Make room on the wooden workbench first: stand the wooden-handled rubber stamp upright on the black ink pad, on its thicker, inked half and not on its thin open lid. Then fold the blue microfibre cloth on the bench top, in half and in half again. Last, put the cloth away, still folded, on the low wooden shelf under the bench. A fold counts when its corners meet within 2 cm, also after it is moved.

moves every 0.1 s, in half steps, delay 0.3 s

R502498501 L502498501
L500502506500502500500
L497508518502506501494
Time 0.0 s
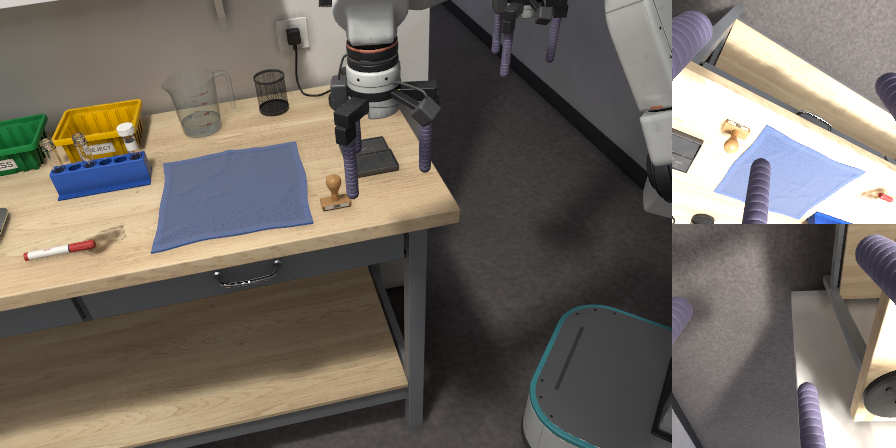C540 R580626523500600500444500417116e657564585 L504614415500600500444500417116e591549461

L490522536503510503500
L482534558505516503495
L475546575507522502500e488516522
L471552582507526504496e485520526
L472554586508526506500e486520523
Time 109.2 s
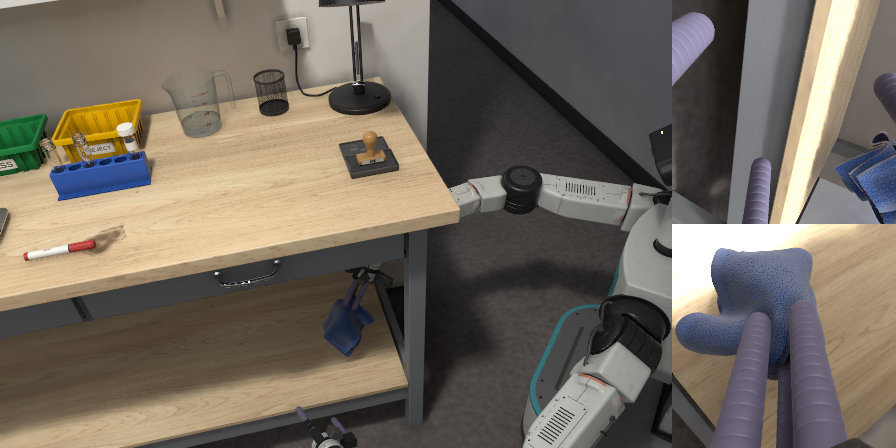C540 R482792512454583468432444452016e606735559 L452840451459545580456414526114e560767368

hold
hold
hold
hold
hold
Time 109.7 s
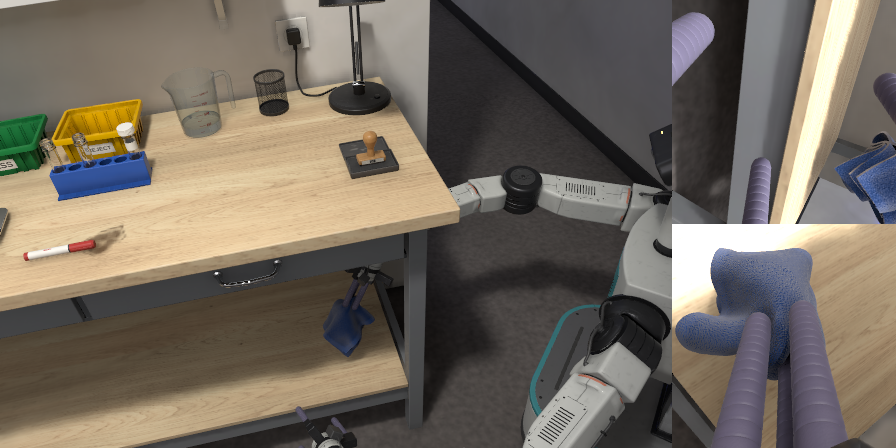C540 R482792512454583468432444452016e606735559 L452840451459545580456414526114e560767368

hold
hold
hold
hold
hold
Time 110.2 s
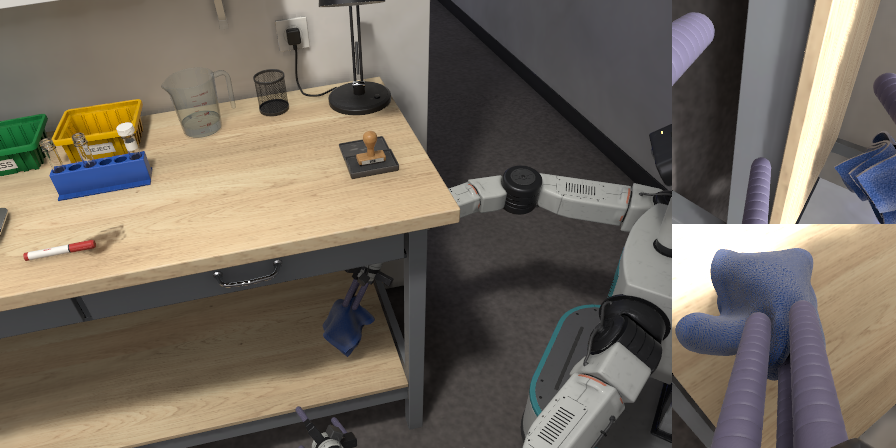C540 R482792512454583468432444452016e606735559 L452840451459545580456414526114e560767368

hold
hold
hold
hold
R499498498496502501500
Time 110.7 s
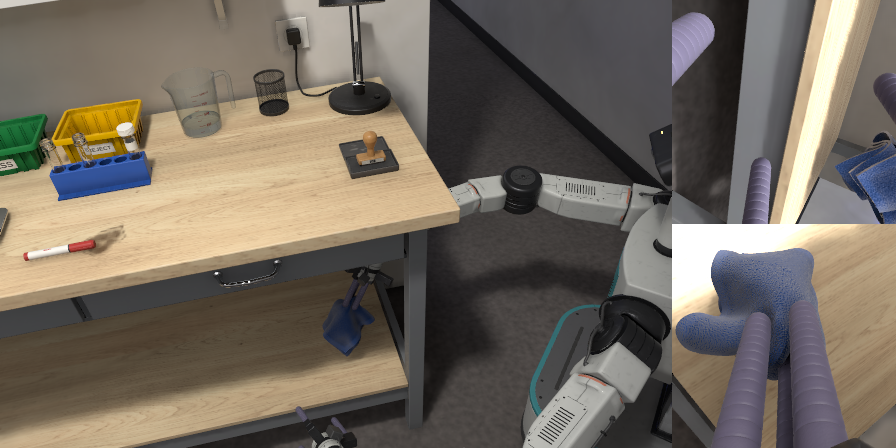C540 R482792512454583468432444452016e606735559 L452840451459545580456414526114e560767368

R497498497492504502500
R493498492487508504500
R488496489481512506500
R483496486475514508500
R483496484471514507500
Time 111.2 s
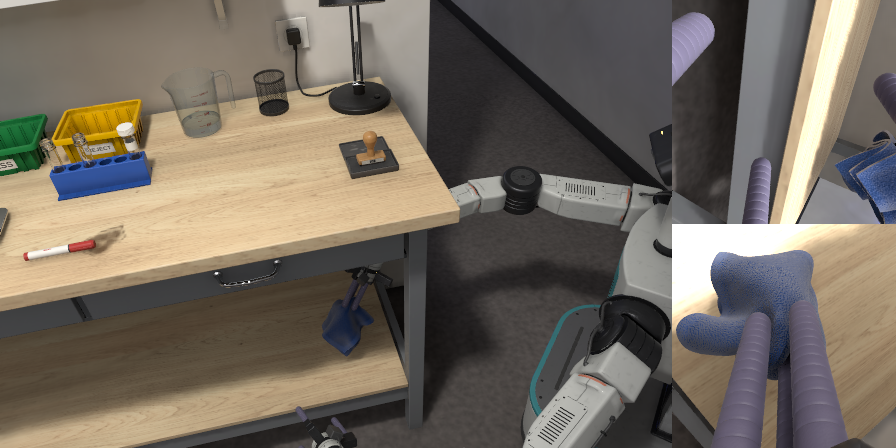C540 R481792511453582466432442455016e606735559 L452840451459545580456414526114e560767368

R483496484471516507500
R483494484469516509500
R481494485469516509500
R481496487471516509500
R483496484473516508500
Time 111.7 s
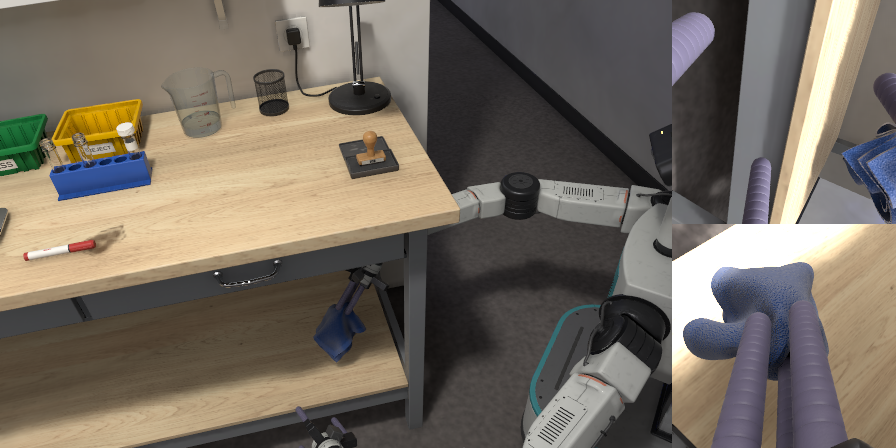C540 R476792507444570456431431477016e607743562 L452840451459545580456414526114e560767368

R486496488475514506500
R491494492483508505500
R494494495490506503500
R499496498494504502500
hold
